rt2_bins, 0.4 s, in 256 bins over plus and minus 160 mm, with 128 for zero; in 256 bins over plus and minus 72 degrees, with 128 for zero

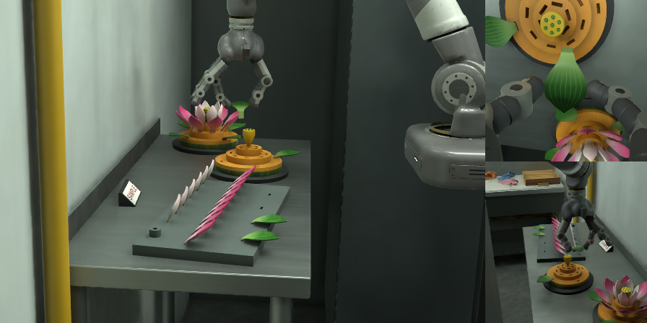R 549 -249 175, 0 -3 -100, 99 11 0, 44, tips 0 -35 175, 30 110 167, 0 32 178, -30 111 168. Base. Camera 497 1747 527, 2 -97 -25, -100 -3 2

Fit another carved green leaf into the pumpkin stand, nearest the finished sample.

0 135 97 77 128 128 150 206 128 128 128 128 128 128 128 128 128 128 128 128 128 128 128
